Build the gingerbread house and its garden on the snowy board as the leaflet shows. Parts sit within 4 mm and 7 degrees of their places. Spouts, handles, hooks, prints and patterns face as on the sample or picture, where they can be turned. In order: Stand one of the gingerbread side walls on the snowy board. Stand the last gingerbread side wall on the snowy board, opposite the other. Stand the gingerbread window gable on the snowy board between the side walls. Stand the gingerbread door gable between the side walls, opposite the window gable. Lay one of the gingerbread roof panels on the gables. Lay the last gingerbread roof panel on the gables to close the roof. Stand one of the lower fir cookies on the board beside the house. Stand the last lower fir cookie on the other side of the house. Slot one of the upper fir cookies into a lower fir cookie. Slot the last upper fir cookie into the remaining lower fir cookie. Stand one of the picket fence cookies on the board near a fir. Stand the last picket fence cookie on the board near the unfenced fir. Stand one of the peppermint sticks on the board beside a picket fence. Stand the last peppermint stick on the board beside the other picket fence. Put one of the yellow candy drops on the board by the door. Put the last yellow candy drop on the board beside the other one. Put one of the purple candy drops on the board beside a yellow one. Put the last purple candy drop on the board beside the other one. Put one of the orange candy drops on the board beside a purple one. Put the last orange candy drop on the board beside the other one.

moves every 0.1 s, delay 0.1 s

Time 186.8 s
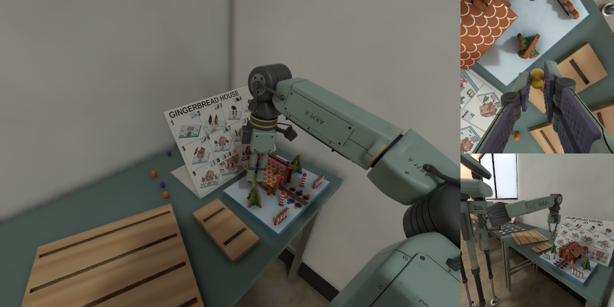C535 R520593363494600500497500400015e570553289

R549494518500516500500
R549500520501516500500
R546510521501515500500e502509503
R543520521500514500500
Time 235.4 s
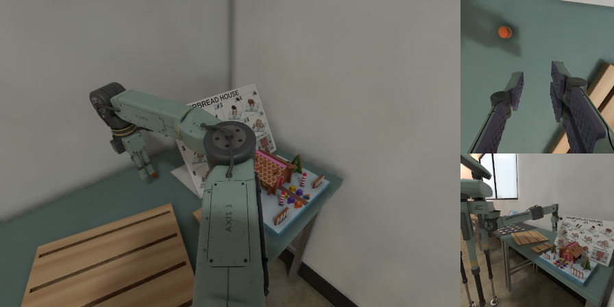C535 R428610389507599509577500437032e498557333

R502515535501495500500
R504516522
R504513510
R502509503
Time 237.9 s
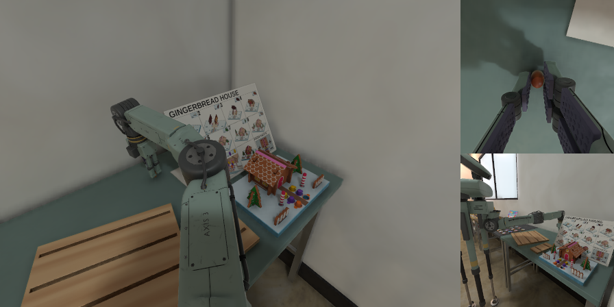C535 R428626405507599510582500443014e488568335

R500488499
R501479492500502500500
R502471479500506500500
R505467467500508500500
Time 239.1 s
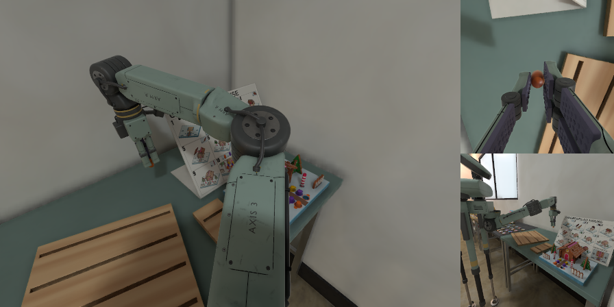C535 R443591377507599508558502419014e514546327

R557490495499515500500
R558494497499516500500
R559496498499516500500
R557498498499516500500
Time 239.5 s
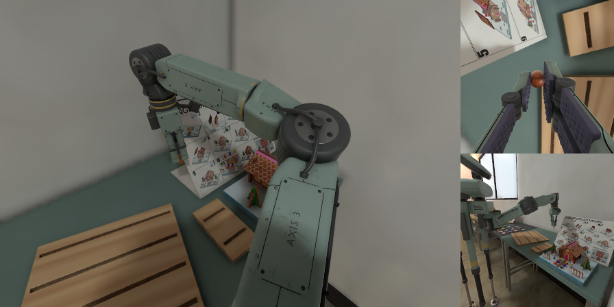C535 R467586375508600505538501408014e533543319

R556500498499516499500
R557501498499516499500e531503479
R556503498499515500500
R558505499499516500500
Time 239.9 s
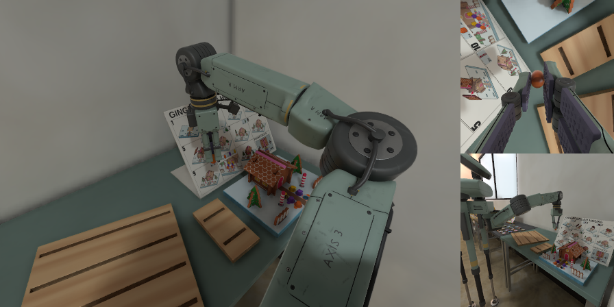C535 R491585374509600502516500401014e548543309

R557506499500516499500
R555507499500515499500
R555509499499514499500
R556512500499514499500
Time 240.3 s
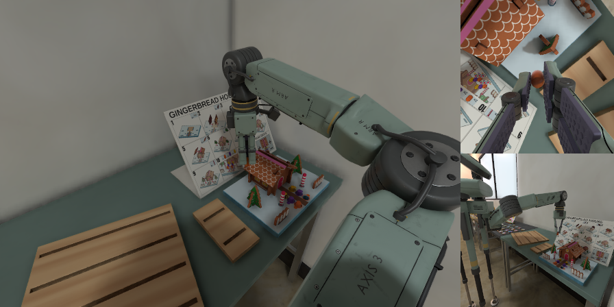C535 R516588373509600499492500400014e559544299

R554514500500514499500
R554517500500513498500
R553521500500513498500e514512487
R548526500500512499500e514517489
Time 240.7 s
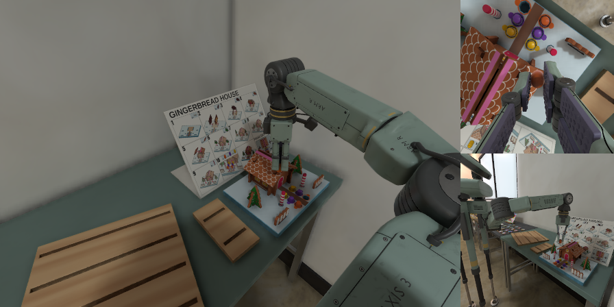C535 R540594373510599496471499404014e566547292

R546533500500511499500
R536537500500509499500
R523538500501508499500
R512533500501505499500
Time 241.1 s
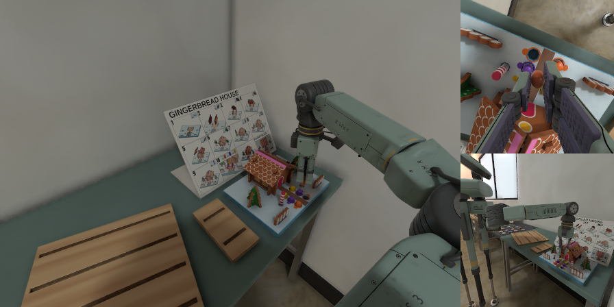C535 R559607373510599494456499410014e571555288

R505523500500503499500
R501513500
hold
hold
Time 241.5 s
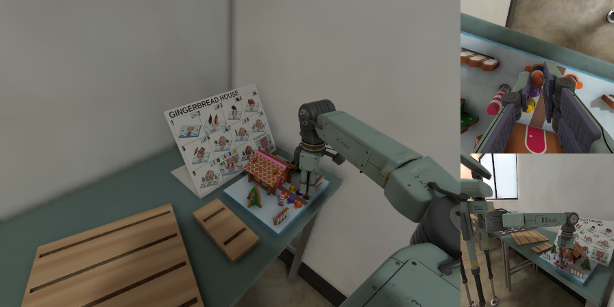C535 R563618373511599494451500413014e573560288

hold
hold
R500502499
R501505498
R501506498
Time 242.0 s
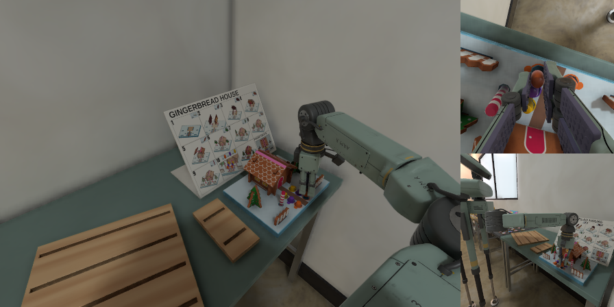C535 R563619372511599494451500413014e573560287

R500507499
R500507500
R500507500
R500506500
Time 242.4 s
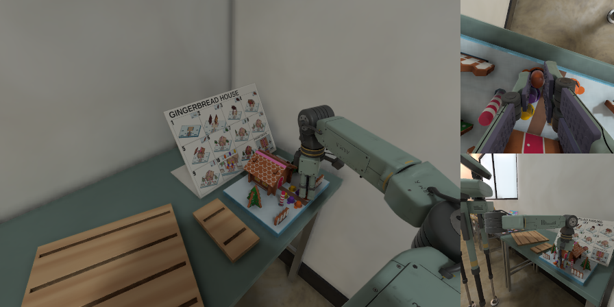C535 R563622372511599494451500413014e574561287

R500505500
hold
hold
hold
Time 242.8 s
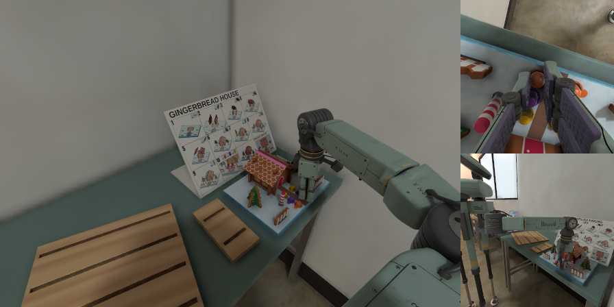C535 R563624372511599494451500413014e574562287

R500500500500500500517
hold
hold
hold
hold
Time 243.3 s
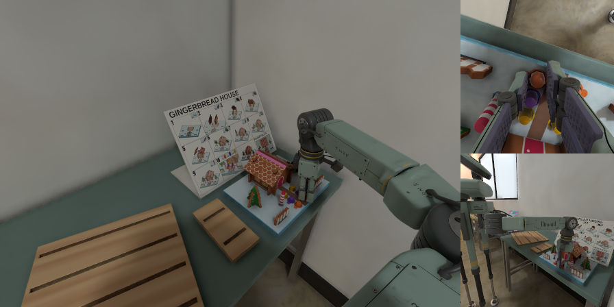C535 R563623372511599494451500413025e574562287

hold
R500497500
R500490500
R502480498
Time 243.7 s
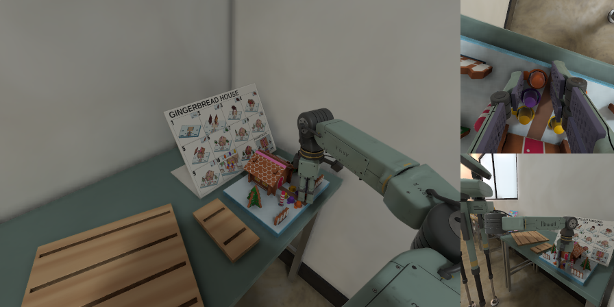C535 R563623372511599494451500413032e574562287

R506470493
R512462488
R516459483
R516461482
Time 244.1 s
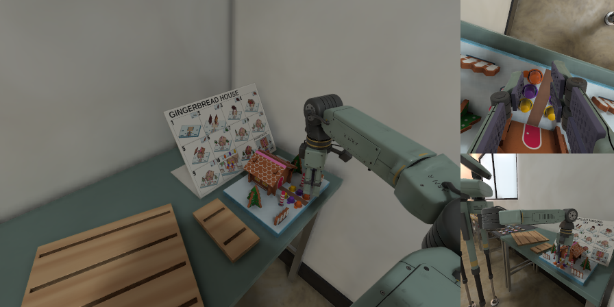C535 R566611369511599494451500413032e574556284

R516465484
R512474488
R508482491500500500500
R504491495
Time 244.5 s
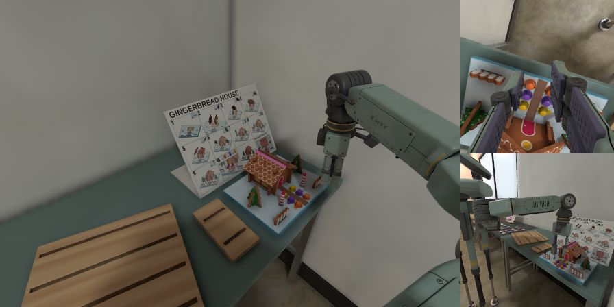C535 R572596362511599494451500413032e574549277

hold
hold
R500500501
hold
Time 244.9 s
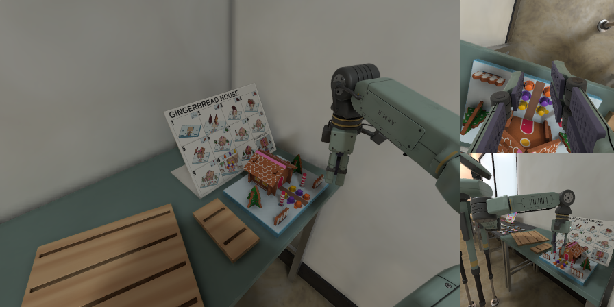C535 R573594361511599494451500413032e574548275

R500500500
hold
hold
hold
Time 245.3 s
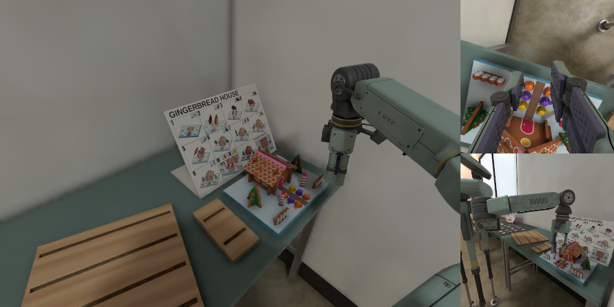C535 R573594361511599494451500413032e574548276

hold
hold
hold
hold
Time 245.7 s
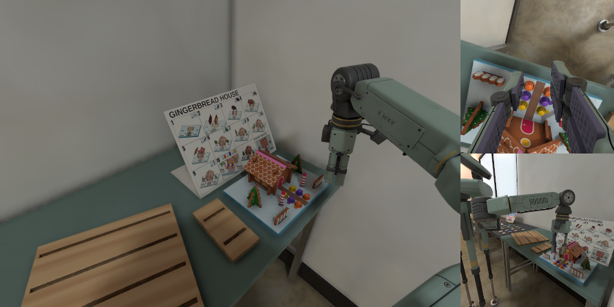C535 R573594361511599494451500413032e574548276

done
